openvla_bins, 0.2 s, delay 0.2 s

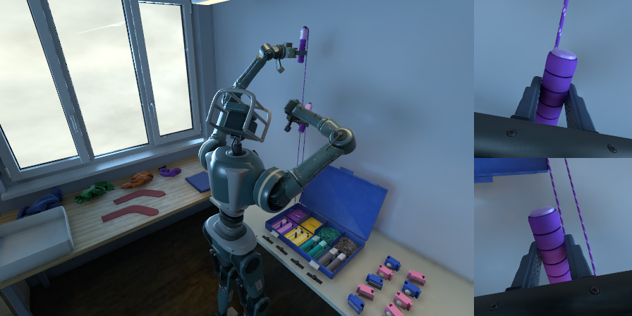R 356 -181 1280, 49 25 83, -80 -25 55, 30. L 338 -543 1241, 92 -14 37, -40 -39 83, 30. Base. Camera 1064, -1 -90 -44

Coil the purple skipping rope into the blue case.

127 147 135 120 126 133 0 129 128 127 128 128 128 0 128 128 128
